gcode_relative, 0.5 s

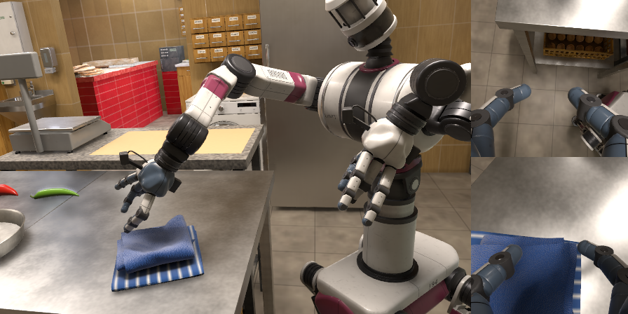R 827 -128 61, 62 -26 -74, -24 -96 14, 60, tips 0 -39 145, 23 102 129, 0 38 147, -23 103 129. L 526 242 151, 40 -41 -82, -71 -71 0, 39, tips 0 29 145, 23 -103 129, 0 -28 147, -23 -102 129. Camera 1024 667 446, -50 -80 -32, -83 55 -8

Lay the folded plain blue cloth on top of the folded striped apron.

T1 G91 G1 X-6.1 Y-4.2 Z3.5 A0.6 B0.0 C-0.7 S57.4
T1 M100 (thumb) 0.0 2.5 0.0
T1 M100 (middle) 0.0 -3.3 0.3
T2 G91 G1 X0.0 Y-0.2 Z0.0 A0.0 B0.0 C0.0 S39.0
